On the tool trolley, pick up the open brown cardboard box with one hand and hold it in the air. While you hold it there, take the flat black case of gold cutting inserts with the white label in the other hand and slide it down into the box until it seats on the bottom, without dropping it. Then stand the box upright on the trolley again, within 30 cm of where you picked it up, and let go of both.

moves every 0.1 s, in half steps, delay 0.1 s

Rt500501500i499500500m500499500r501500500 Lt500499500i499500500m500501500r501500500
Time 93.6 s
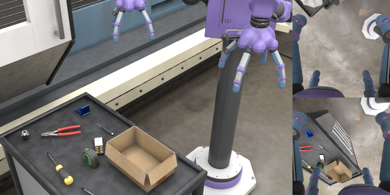C535 R483673626500600500579500439195t500390679i609500679m500609679r391500679 L588665517500600500421500561196t500610679i610500679m500390679r390500679

R496496495498500501500t500512500i488500500m500488500r512500500 Lt500488500i488500500m500512500r512500500
R492492488496498500500 Li488500500m500512500r512500500
R483482473491494500500t500510499i489500499m500489499r511500499 Lt500490500i489500500m500511500r511500500
R473472458484490499500t500506499i490500499m500490499r510500499 Lt500494500i489500500m500511500r511500500
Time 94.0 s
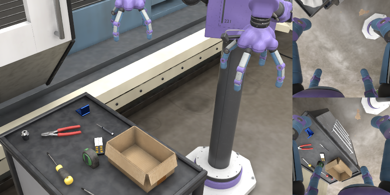C535 R482672625500600499580499439179t500400679i599500679m500599679r401500679 L588665517500600500421500561180t500600679i600500679m500400679r400500679

R466466443479486497500t500505500i489500500m500489500r511500500 Lt500495500i489500500m500511500r511500500
R464466435472482493500t500506500i488500500m500488500r512500500 Lt500495500i489500500m500511500r511500500
R464468431467482491500t500507500i487500500m500487500r513500500 Lt500493500i489500500m500511500r511500500
R464472435466482490500t500508500i488500500m500488500r512500500 Lt500492500i489500500m500511500r511500500
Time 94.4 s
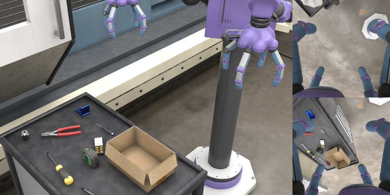C535 R475665611504598482586487450156t500409679i585500679m500585679r415500679 L588665517500600500421500561158t500592679i586500679m500414679r414500679

R465478441466480490500t500508500i488500500m500488500r512500500 Lt500492500i489500500m500511500r511500500
R467484445466480490500t500509500i488500500m500488500r512500500 Lt500492500i489500500m500511500r511500500
R469490449466482490500t500509500i488500500m500488500r512500500 Lt500491500i488500500m500512500r512500500
R469496453463484489500t500510500i488500500m500488500r512500500 Lt500491500i488500500m500512500r512500500
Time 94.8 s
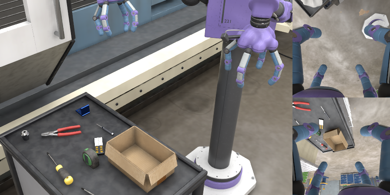C535 R469661600514592464590473466134t500418679i572500679m500572679r428500679 L588665517500600500421500561137t500583679i574500679m500426679r426500679

R468500456463484489500t500510500i488500500m500488500r512500500 Lt500491500i488500500m500512500r512500500
R468504457464486491500t500512500i488500500m500488500r512500500 Lt500491500i488500500m500512500r512500500
R469508459464486491500t500512500i488500500m500488500r512500500 Lt500489500i488500500m500512500r512500500
R471514463463488491500t500512500i488500500m500488500r512500500 Lt500488500i487500500m500513500r513500500
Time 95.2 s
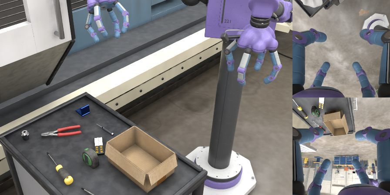C535 R463660590526579445590460485106t500431679i558500679m500558679r442500679 L588665517500600500421500561111t500571679i560500679m500440679r440500679

R471518463463488493500t500512500i488500500m500488500r512500500 Lt500488500i487500500m500513500r513500500
R473522462462490494500t500512500i495500500m500495500r505500500 Lt500487500i489500500m500511500r511500500
R476526460462492494500t500512500i495500500m500495500r505500500 Lt500487500i494500500m500506500r506500500
R477532462462494494500t500512500i497500500m500497500r503500500 Lt500487500i496500500m500504500r504500500
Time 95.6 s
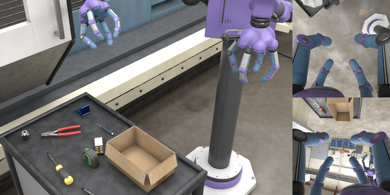C535 R457664580537558427588453507076t500449679i544500679m500544679r456500679 L588665517500600500421500561077t500553679i544500679m500456679r456500679

R480534459462496496500t500503499i492500498m500492498r508500498 Lt500496499i493500498m500507498r507500498
R486536458461496497500t500511495i479500492m500479492r521500492 Lt500489496i481500493m500519493r519500493
R488538457461500497500t500505499i493500498m500493498r507500498 Lt500495498i495500498m500505498r505500498
R492542455461502497500t500511497i489500496m500489496r511500496 Lt500490497i491500496m500509496r509500496
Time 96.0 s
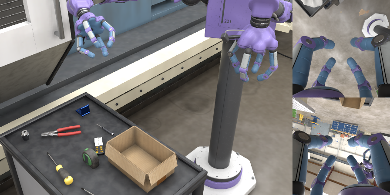C535 R453670572542535416586455524050t500461676i531500675m500531675r469500675 L588665517500600500421500561053t500541677i531500676m500469676r469500676

R497544453462506499500t500496502i508500503m500508503r492500503 Lt500502502i511500504m500489504r489500504
R502544448462508500500t500495503i511500504m500511504r489500504
R508542447462510500500t500494503
R514542447462514500500
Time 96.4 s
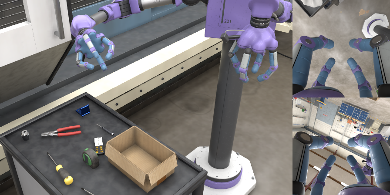C535 R453678562539511408587463532058t500459678i537500677m500537678r463500678 L588665517500600500421500561060t500541678i539500678m500461678r461500678

R518542445463518502500
R523538442466520503500
R529534440469522504500i501500500m500501500r499500500
R531530441470526503500
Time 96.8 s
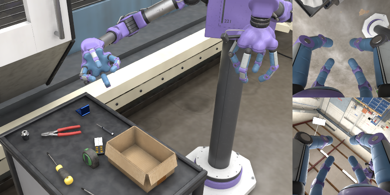C535 R457685549528487405591473530062t500459679i541500679m500541679r459500679 L588665517500600500421500561062t500541679i541500679m500459679r459500679

R535524443475530503500
R537520442479534503500
R536516445484536503500
R535512448488536503500
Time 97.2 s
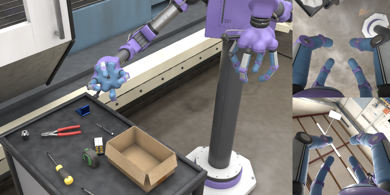C535 R463690537507471405597480514063t500459679i541500679m500541679r459500679 L588665517500600500421500561062t500541679i541500679m500459679r459500679

R533506453494538505500
R530504457500540504500
R526504463504538503500
R523500469508536503500
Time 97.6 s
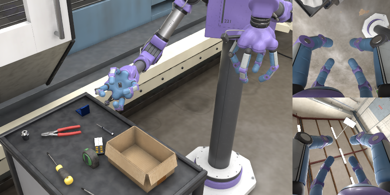C535 R468691528486467407598483491063t500459679i541500679m500541679r459500679 L588665517500600500421500561062t500541679i541500679m500459679r459500679

R517504476514536502500 L497502499499498503500
R515508480521532501500 L493504495500496504500
R512508483524530499500 L486510489497492508500
R510510489529528500500 L475514481495486513500
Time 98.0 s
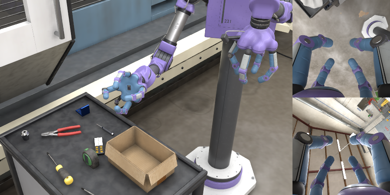C535 R471693522461477411592488463063t500459679i541500679m500541679r459500679 L587665516498600500419499559062t500541679i541500679m500459679r459500679

R508514494531524500500 L465522473493480519500
R505516497533520500500 L458526464493476523500
R504522500535518499500 L453530463492474526500
R505522502537514498500 L452534461492472528500
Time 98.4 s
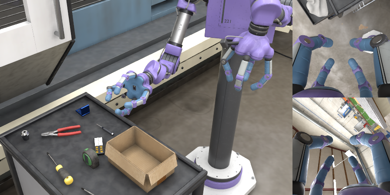C535 R472697521447497415585498447063t500459679i541500679m500541679r459500679 L579670510485599495412489547062t500541679i541500679m500459679r459500679

R503524505537510498500 L453536463490472529500
R502524508539508497500 L454540464492472528500
R502526508539506497500 L456542468492472528500
R502526508539502497500 L458546469492472528500
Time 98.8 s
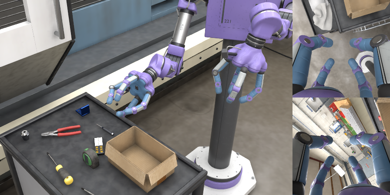C535 R473702523441517421581511442063t500459679i541500679m500541679r459500679 L570677504470594486408475531062t500541679i541500679m500459679r459500679

R498526510540500496500 L461550470491472527500
R498526510540498496500 L462552472491472527500
R498526510540496496500 L465548474491474527500
R496526511538494495500 L470544479492478524500
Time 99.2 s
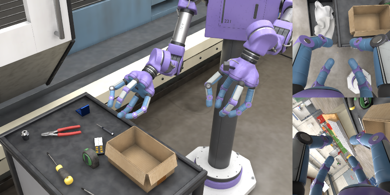C535 R473708525442539429581525447063t500459679i541500679m500541679r459500679 L562686497457586474410459514062t500541679i541500679m500459679r459500679

R494526510537492493500 L477534484493482519500
R491526509539490493500 L485524492494488512500
R490522507538488491500 L491512495496494506500
R487520506536486487500 L496506497
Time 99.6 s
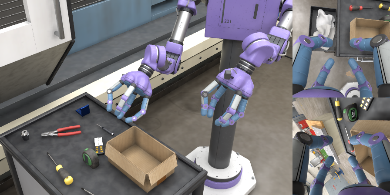C535 R472715527447559439585535460063t500459679i541500679m500541679r459500679 L556693493450579464415448505062t500541679i541500679m500459679r459500679

R485520505534486484500
R486520502532486483500
R487516502526486481500
R488510499522488481500
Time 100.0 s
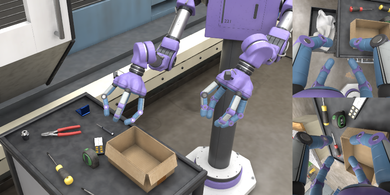C535 R469720529462579452592532480063t500459679i541500679m500541679r459500679 L556694493449578463415447505062t500541679i541500679m500459679r459500679

R491506500516492483500
R496504497509494487500
hold
R498500501501498497500
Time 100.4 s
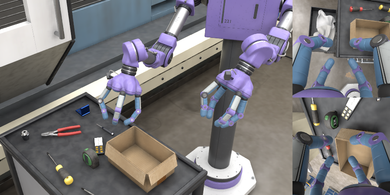C535 R468722529474587458596523488063t500459679i541500679m500541679r459500679 L556694493449578463415447505062t500541679i541500679m500459679r459500679

R500500500502500499500
R500500500
hold
R500502500
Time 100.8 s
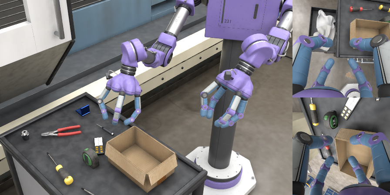C535 R468722529474588459597523488063t500459679i541500679m500541679r459500679 L556694493449578463415447505062t500541679i541500679m500459679r459500679

R499510498
R499522498
R500540496
R498558492
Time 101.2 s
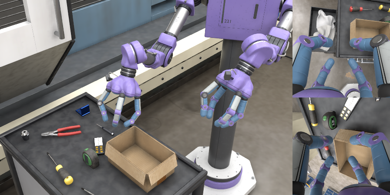C535 R468724529474588459597523488063t500459679i541500679m500541679r459500679 L556694493449578463415447505062t500541679i541500679m500459679r459500679

R498572487
R496572487
R498564487
R498554487
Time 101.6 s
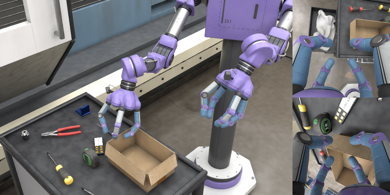C535 R468739526474588460597523488063t500459679i541500679m500541679r459500679 L556694493449578463415447505062t500541679i541500679m500459679r459500679

R497538490
R497524495
R499512498
hold
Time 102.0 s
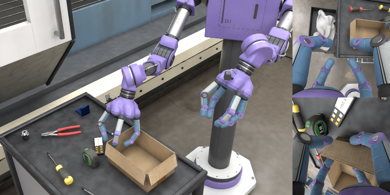C535 R467747524474588459597523488063t500459679i541500679m500541679r459500679 L556694493449578463415447505062t500541679i541500679m500459679r459500679

hold
R500500500
hold
Rt500505500i495500500m500495500r505500500
hold
Rt500505500r505500500
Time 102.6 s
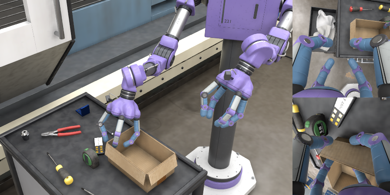C535 R467747524474588459597523488058t500461679i539500679m500539679r461500679 L556694493449578463415447505062t500541679i541500679m500459679r459500679

Rt500505500i495500500m500495500r505500500
Rt500505500i495500500m500495500r505500500
Rt500505500i495500500m500495500r505500500
Rt500505500i495500500m500495500r505500500
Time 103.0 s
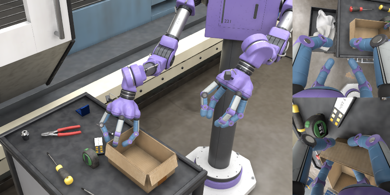C535 R467747524474588459597523488046t500468679i534500679m500533679r467500679 L556694493449578463415447505062t500541679i541500679m500459679r459500679

Rt500505500i499500500m500495500r505500500
Rt500505500m500495500r500500499
Rt500505500m500495500r499500499
Rt500505500m500495500
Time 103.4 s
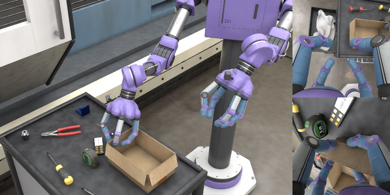C535 R467747524474588459597523488036t500473679i533499679m500529679r469500679 L556694493449578463415447505062t500541679i541500679m500459679r459500679

Rt500505500m500499500
Rt500505500
Rt500505500
Rt500505500
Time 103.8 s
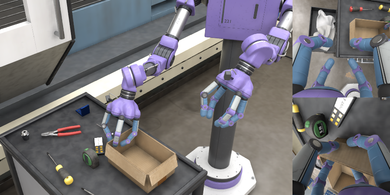C535 R467747524474588459597523488027t500480679i533499679m500527679r468500679 L556694493449578463415447505062t500541679i541500679m500459679r459500679

Rt500505498i492501497m500492497r506500498
Rt500515490i476501488m500475486r522499489
Rt500524483i464501478m500462475r536499479
R500496500t500526481i467502479m502460471r537498476
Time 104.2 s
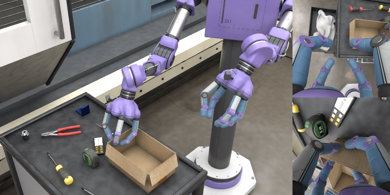C535 R467747524474588459597523488021t500484678i526499676m498525678r471502677 L556694493449578463415447505062t500541679i541500679m500459679r459500679

R500486500m505464475r531494480
R500472500m508467477r525490484
R500454500i469504479r524488484
R504438500m509467477
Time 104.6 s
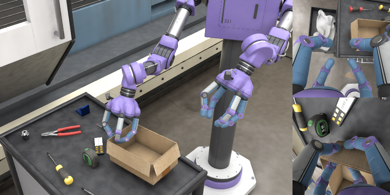C535 R467743524474587459597523488015t500485677i524498676m495520676r479507674 L556694493449578463415447505062t500541679i541500679m500459679r459500679

R512426503500498500500i468504479r524487484
R531428505504498503500
R554436510504498505500i468505479m511467477r524485485
R576456515507498505500
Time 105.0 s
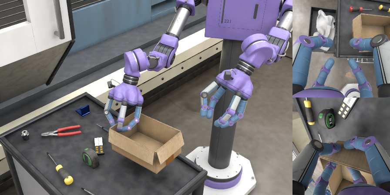C535 R470730525473587459596524489015t500485677i524498676m495519675r479507674 L556694493449578463415447505062t500541679i541500679m500459679r459500679

R589478519510498506500i468506478m512467477r524484485
R595494518511496508500
R598500519511496508500t499525482i467507477m513468478r523483485
R588502517510498506500
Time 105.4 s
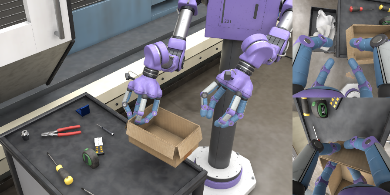C535 R487724529469588463595530493015t500484677i524498676m495519675r479506674 L556694493449578463415447505062t500541679i541500679m500459679r459500679

R574500515507498505500t499526482m514468478r523482485
R556502511506498504500
R537500507505498502500t499526481i467508476m515469478r523481485
R520500504t499526481r522480485
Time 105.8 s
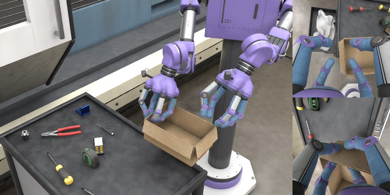C535 R503724532466588467594535496015t500484677i524498676m495519676r479506674 L556694493449578463415447505062t500541679i541500679m500459679r459500679

hold
Rt499526481i466509475m516469478r522479485
Rt499526481m517469478r522478485
Rt499527481m518470479
R502500499t499527481i466510475r521477486 L500502500
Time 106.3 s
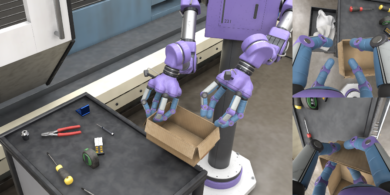C535 R505724533465588468593536497015t500484677i524498676m495519675r479505674 L556694493449578463415447505062t500541679i541500679m500459679r459500679

R507500497499502498500t498527481i465510475r521476486 L502508499
R515502495497504499500t498527481m519470479 L505518496
R525502492496506497500t498527480i465510474m520470479r521475486 L508534489
R531504490494508496500t498527480 L511552486
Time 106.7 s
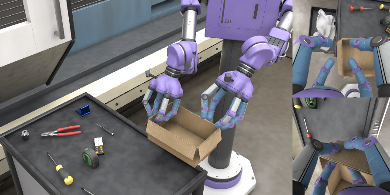C535 R507724532465588468594535495015t500484677i524498676m495519676r479505674 L557696492449578463415447505062t500541679i541500679m500459679r459500679

R526504490494506496500t498527480m521470479 L508566485
R517504494496504497500t498527480i466511475 L504574485
R510500497498502496500t498528480m522471479r520476486 L494576487
Rt498528480 L489570490
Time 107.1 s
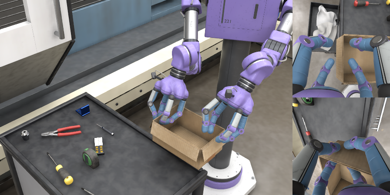C535 R512725530466588467594533490016t500484677i524498676m495519676r479504674 L558710489449578464415447505062t500541679i541500679m500459679r459500679

Rt498528480i465511474m523471478 L488556493
Rt498528480 L489544496
Rt498528480i466511475 L492532497
Rt498528480 L493524499
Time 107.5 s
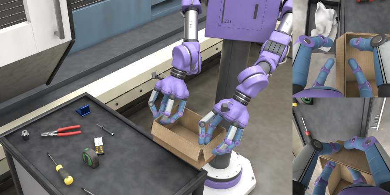C535 R512725530466588466594532490016t500484677i524498676m495519676r479504674 L555722487449578464415447505062t500541679i541500679m500459679r459500679

Rt498528480
Rt498528479 L500504500
Rt498528479 L500500500
Rt498528479i465512474
Rt498528479
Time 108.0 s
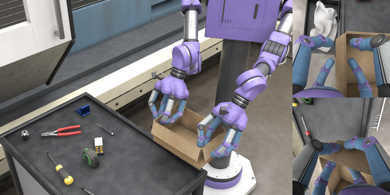C535 R512725530466588466594532490016t500484677i524498676m495519676r479504674 L555724487449578463415447505062t500541679i541500679m500459679r459500679

Rt498528479 Lt500496500i495500500m500505500r505500500
Rt498528479
Rt498528479 Lt500496500i495500500m500505500r505500500
Rt497528479 Lt500496500i495500500m500505500r505500500
Rt497528479 Lt500496500i495500500m500505500r505500500
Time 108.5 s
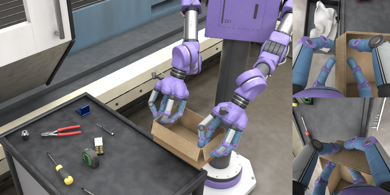C535 R512725530466588466594532490016t500484677i524498676m495519676r479504674 L555724487449578463415447505054t500537679i536500679m500463679r464500679

Rt497528479 Lt500496501i495500500m500501500r505500500
Rt497528479m524470478 Lt500496501i494500500r506500500
Rt497528479i465512474 Lt500495500i494500500r506500500
Rt497528479 Lt500494500i494500500r506500500
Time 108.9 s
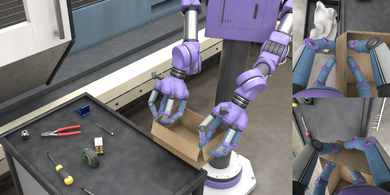C535 R512725530466588466594532490016t500484677i524498676m495519676r479504674 L555724487449578463415447505048t500532679i531500679m501465680r469500679

Rt497528479r521476486 Lt500494500i494500500r506500500
Rt497528479i465513474 Lt500494500i494500500r506500500
Rt497528479 Lt500494499i494500499r506500499
Rt497528479 Lt500499499i494500499r506500499
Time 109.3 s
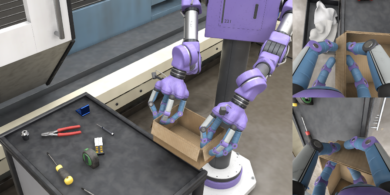C535 R512725530466588466594532490016t500484677i524498676m495519676r479504674 L555724487449578463415447505041t500525679i524500679m501465679r476500679

Rt497528479 Li494500500r506500500
Rt497528479 Lt500499500i499500500m499502499r501500500
Rt497529479 Lt500487494i485500491m499517492r515500491
Rt497529479i465513473 Lt500477487i470500479m500532483r529500479
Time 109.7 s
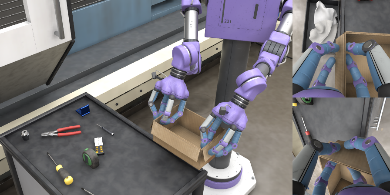C535 R512725530466588467594532490016t500484677i524498676m495519676r479504674 L555724487449578463415447505039t500524679i520500680m500465679r480500680

Rt497529479i465513474 Lt500471481i461501469m499539476r539499469
Rt497529479i466514475 Lt500474483i462503470m498535478r535497473
Rt497529479 L502498499503500501500i462505470m498536478r531494476
Rt497529479 L502498499i462507470r530493478
